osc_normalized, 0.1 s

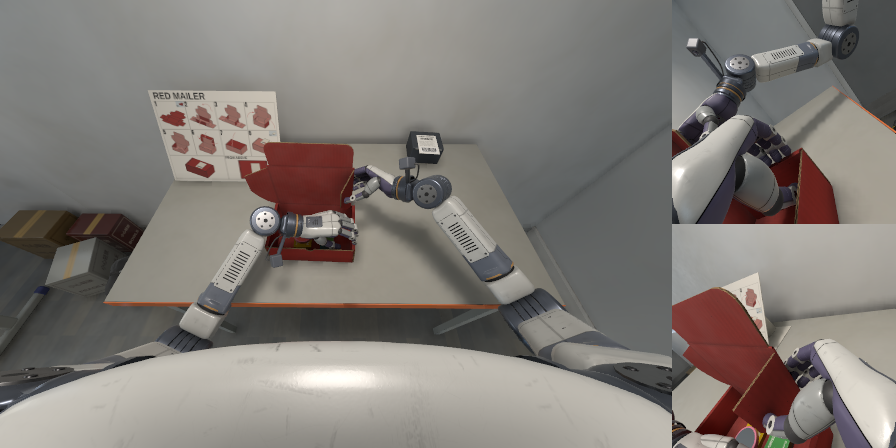R 546 -29 943, -12 86 -50, 99 14 1, 48, tips 15 14 124, 21 77 126, 4 77 126, -13 78 121, -28 80 109. L 426 -25 858, 3 -56 -83, -8 82 -56, 36, tips 15 -21 124, 21 -72 125, 4 -73 125, -12 -73 122, -28 -75 109. Base. Head 0 56. Camera 118 1 1406, 56 0 -83, 0 -100 0

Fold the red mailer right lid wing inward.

[0.000, 0.000, 0.000, 0.000, 0.000, 0.000, 0.06, 0.001, 0.006, 0.000, 0.000, 0.000, 0.000, 0.000, 0.000, 0.000, 0.000, 0.000, 0.000, 0.000, 0.000, 0.000, 0.000, 0.000, 0.000, 0.000, 0.000, 0.000, 0.28, 0.000, 0.000, 0.000, 0.000, 0.000, 0.000, 0.000, 0.000, 0.000, 0.000, 0.000, 0.000, 0.000, 0.000, 0.000, 0.000, 0.000, 0.000, 0.000, 0.000]
